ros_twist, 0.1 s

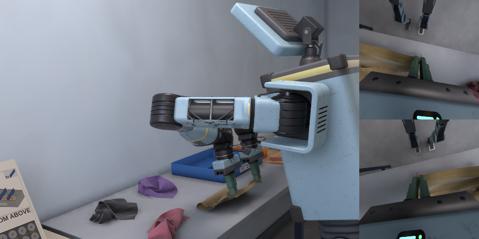R 282 -89 83, -23 0 -97, -1 100 0, 6. L 283 96 84, -23 -1 -97, 0 100 -1, 6. Base. Camera -379 1241 534, 61 -78 -14, -79 -61 -5

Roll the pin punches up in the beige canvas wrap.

right_twist: {linear: {x: 0.060, y: 0.001, z: 0.050}, angular: {x: -0.04, y: 0.24, z: 0.01}}
right_gripper: {position: 0.004}
left_twist: {linear: {x: 0.057, y: -0.006, z: 0.053}, angular: {x: 0.03, y: 0.23, z: 0.00}}
left_gripper: {position: 0.004}
cmd_vel: {linear: {x: 0.000, y: 0.000}, angular: {z: 0.00}}
